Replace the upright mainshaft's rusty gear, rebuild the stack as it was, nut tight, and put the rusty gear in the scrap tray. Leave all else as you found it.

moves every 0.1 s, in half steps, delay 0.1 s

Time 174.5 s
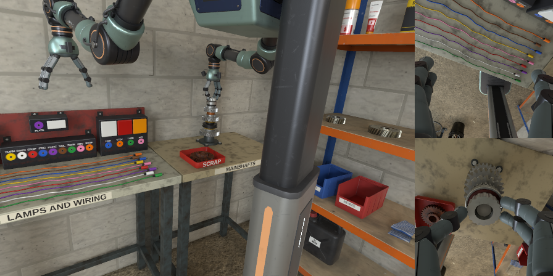C517 R508548588500600500556500583043t500469644i512530646m488529646e560496528 L384527465500600500560500580126t500575645i512426647m488426647e442495417

R501498497500390500500t500501500
R503498496500390500500
R503498496500390500500
R502496499500388500500
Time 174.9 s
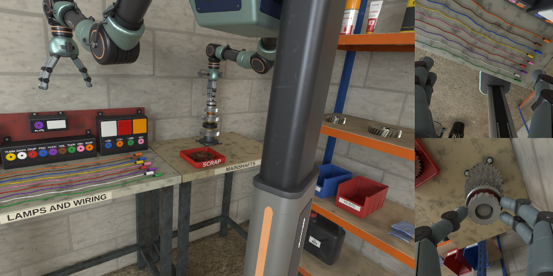C517 R508548588500600500485500599043t500470644i512530646m488529646e560496528 L384527465500600500560500580126t500575645i512426647m488426647e442495417

R501496497500386500500
R501496497500388500500
R501498497500388500500
R501498497500388500500
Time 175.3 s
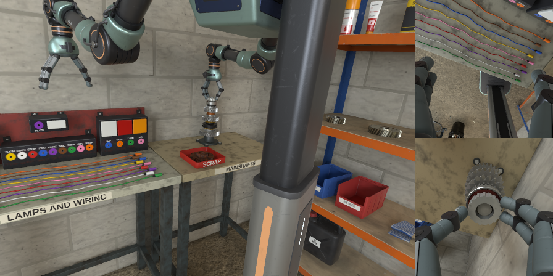C517 R508548588500600500417500556043t500470644i512530646m488529646e560496528 L384527465500600500560500580126t500575645i512426647m488426647e442495417

R501498497500388500500
R501496497500388500500
R501496497500388500500
R501496497500390500500
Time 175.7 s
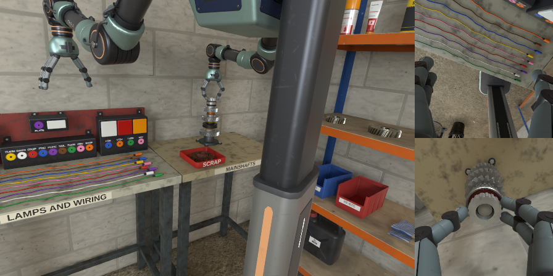C517 R508548588500600500406500465043t500470644i512530646m488530646e560496528 L384527465500600500560500580126t500575645i512426647m488426647e442495417

R501498497500388500500m500501500
R501498497500388500500
R499496498500388500500
R498496496500388500500t500502501i500497501m500496500
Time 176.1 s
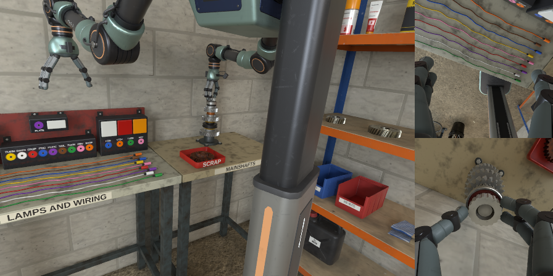C517 R508548588500600500463500407043t500470644i512530646m488530646e560496528 L384527465500600500560500580126t500575645i512426647m488426647e442495417

R500498496500386500500t500503501i500496500
R500498496500394500500t500503501i500496500m500495500
R501496497500434500500t500501500i500499500m500500501
R501496497t500510497i500493498m500494498
